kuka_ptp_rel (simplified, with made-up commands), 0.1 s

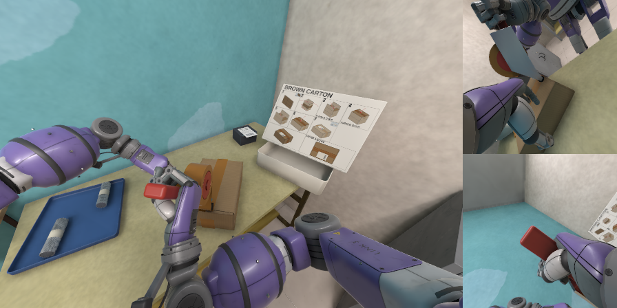R joints 61 14 -95 122 101 94 -29, 375 93 336, 71 64 29, 46 -74 49, 0, tips 15 57 113, 21 38 76, 5 35 75, -10 29 72. L joints 94 38 -82 66 124 -76 -115, 547 133 152, 31 -25 -92, 61 79 -1, 46, tips 15 -5 125, 15 -88 125, 6 -44 74, -10 -40 66. Torso joints 498. Base. Camera 132 -16 546, 78 -15 -60, -19 -98 0

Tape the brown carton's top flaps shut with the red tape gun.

R: PTP_REL {A1 0.00, A2 0.07, A3 -0.05, A4 -0.11, A5 -0.19, A6 0.00, A7 0.15}
L: GRIP(45.9)
